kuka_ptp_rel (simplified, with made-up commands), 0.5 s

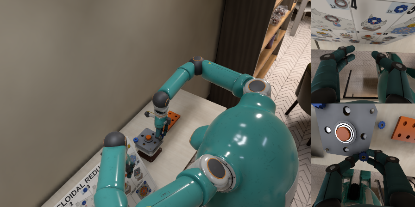R joints 92 36 -73 111 86 -89 171, 366 -6 125, -1 0 -100, 22 -98 0, 16, tips 0 -18 146, 12 15 147, -12 16 147. L joints 125 103 -110 134 -74 79 -40, 314 322 218, -1 -1 -100, -1 -100 1, 39, tips 0 29 145, 12 -27 147, -12 -27 147. Torso joints 473. Base. Camera -83 642 1082, 43 -59 -69, -82 -58 -2

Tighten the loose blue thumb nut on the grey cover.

R: PTP_REL {A1 0.14, A2 -0.02, A3 -0.09, A4 -0.09, A5 0.11, A6 0.03, A7 -15.36}
R: GRIP(24.4)
R: SET_thumb({thumb_x 0.0, thumb_y -12.0, thumb_z 2.7})
R: SET_index({index_x 0.0, index_y 11.1, index_z 2.4})
R: SET_middle({middle_x 0.0, middle_y 10.0, middle_z 2.3})
L: GRIP(39.1)
